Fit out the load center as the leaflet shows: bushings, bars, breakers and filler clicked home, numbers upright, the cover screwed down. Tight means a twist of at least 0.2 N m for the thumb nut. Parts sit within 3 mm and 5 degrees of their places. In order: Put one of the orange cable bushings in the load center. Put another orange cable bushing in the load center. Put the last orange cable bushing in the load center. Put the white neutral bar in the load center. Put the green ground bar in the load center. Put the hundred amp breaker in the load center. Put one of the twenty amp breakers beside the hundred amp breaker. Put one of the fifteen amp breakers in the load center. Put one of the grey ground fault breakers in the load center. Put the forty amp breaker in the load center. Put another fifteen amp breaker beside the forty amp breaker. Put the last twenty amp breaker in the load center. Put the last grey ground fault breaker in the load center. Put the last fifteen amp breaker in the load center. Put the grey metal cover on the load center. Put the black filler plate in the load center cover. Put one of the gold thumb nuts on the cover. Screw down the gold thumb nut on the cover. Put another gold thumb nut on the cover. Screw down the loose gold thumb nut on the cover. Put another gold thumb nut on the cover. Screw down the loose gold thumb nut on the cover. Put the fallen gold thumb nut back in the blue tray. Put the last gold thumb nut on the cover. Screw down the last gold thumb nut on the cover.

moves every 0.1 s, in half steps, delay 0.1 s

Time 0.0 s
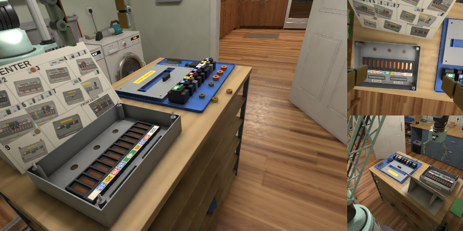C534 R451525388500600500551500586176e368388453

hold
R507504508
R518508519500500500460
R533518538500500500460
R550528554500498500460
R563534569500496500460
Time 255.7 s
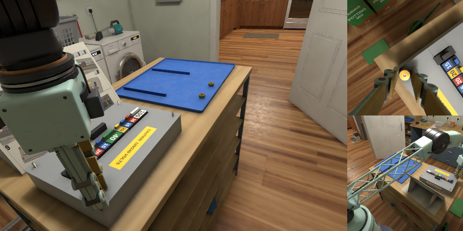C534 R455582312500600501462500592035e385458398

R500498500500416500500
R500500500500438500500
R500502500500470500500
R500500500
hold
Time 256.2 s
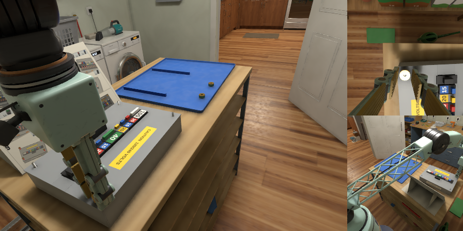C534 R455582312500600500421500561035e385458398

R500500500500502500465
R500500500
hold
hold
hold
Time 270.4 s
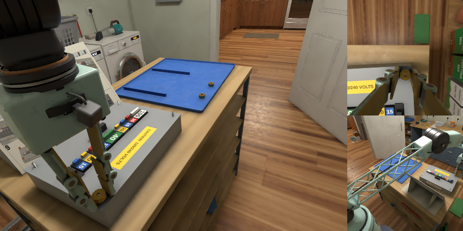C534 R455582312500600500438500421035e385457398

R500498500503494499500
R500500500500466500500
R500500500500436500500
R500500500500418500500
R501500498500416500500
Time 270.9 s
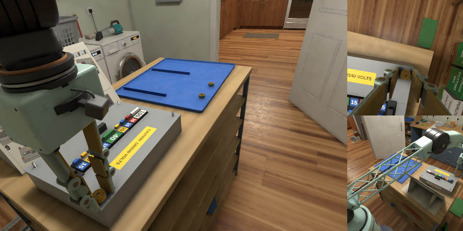C534 R455582312501600501464501407035e384458398

R500502500500416500500
R500500500498416499500
R500502500498416499500
R500498500500416500500
R500500500500416500500
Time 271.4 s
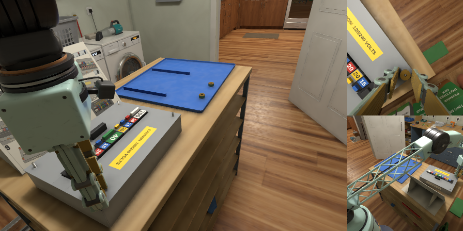C534 R455582312501600500539500408035e384457398

R500500500500418500500
R500500500500438500500
R500500500500470500500
R500502500
R500498500
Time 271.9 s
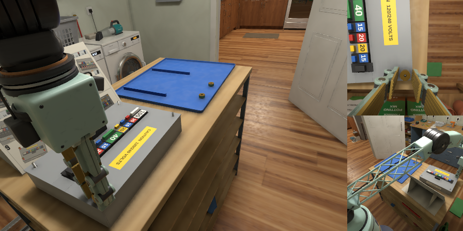C534 R455582312500600500579500439035e385458398

R500500500500500500465
R500500500
hold
hold
hold
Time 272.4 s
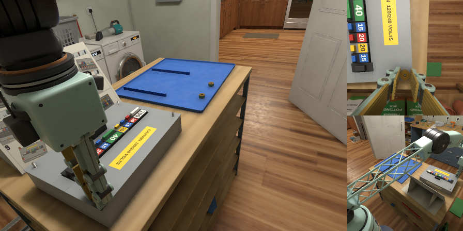C534 R455582312500600500579500438025e385458398

hold
hold
R500500500500518500500
R500500500500548500500
R500500500500568500500
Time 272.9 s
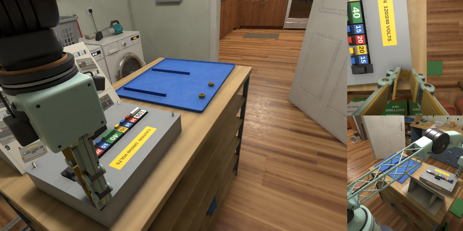C534 R455582312500600500573500432024e385458398

R500500500500572500500
R500500500500572500500
R500500500502572501500
R500500500502572501500
R500500500500572500500
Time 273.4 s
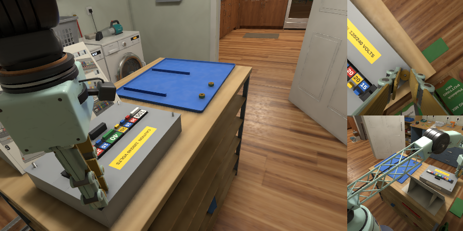C534 R455582312500600500517500401024e385458398

R499500502500554500500
R499500502502526501500
hold
hold
R499500502500500500511
hold
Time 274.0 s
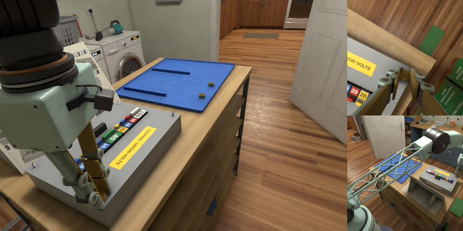C534 R455582312500600500486500401024e385458398

hold
hold
hold
R501500498500480500500
R501500498500446500500
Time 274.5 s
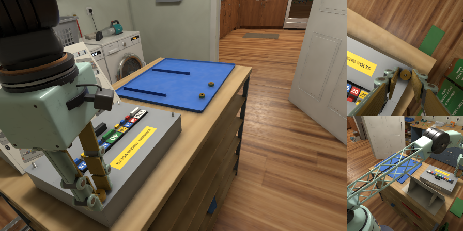C534 R455582312500600500486500401035e385457398

R500500500500422500500
R500500500500416500500
R500500500500416500500
R500500500500416500500
R500500500500416500500
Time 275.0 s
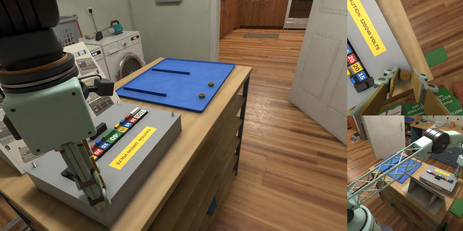C534 R455582312500600500553500415035e385458398

R500500500500416500500
R500502500500416500500
R500502500500416500500
R500500500500426500500
R500500500500458500500
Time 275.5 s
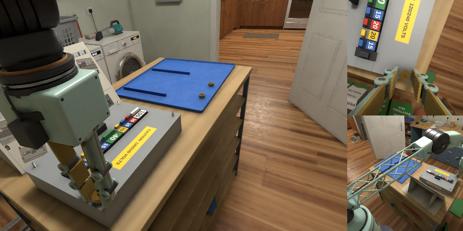C534 R455582312500600500597500474035e385458398

R500500500500486500500
R500500500
hold
R500500500500500500465
R500500500
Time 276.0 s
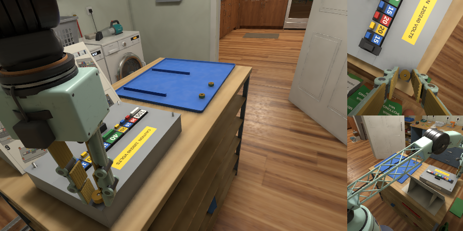C534 R455582312500600500599500486035e385458398

hold
hold
hold
hold
R500500500500510500500
R500500500500536500500
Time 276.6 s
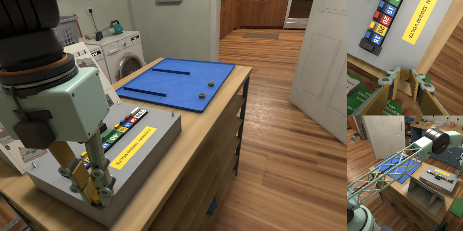C534 R455582312500600500599500486024e385458398

R500500500500560500500
R500500500500572500500
R500500500500572500500
R500500500500572500500
R500500500500572500500
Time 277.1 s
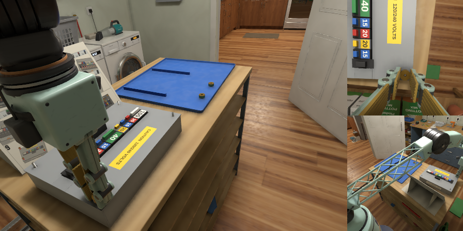C534 R455582312500600500581500441024e385458398

R500500500500574500500
R500500500500564500500
R500500500500538500500
hold
hold
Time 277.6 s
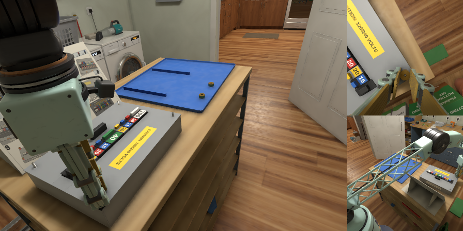C534 R455582312500600500537500407024e385458398

R500500500502528501500
R500500500502558501500
R500500500500572500500
R500500500500574500500
R500500500502574501500
